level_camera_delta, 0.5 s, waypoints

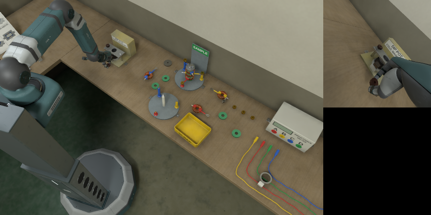R -397 1227 1087, 0 100 0, 33 0 94, 11, tips 15 28 124, 15 62 126, 7 45 63. Base. Camera 1279, -4 85 52, 100 5 0

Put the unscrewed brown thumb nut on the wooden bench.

R499537499500499500489t502509498i502489497m500500500 B500500500
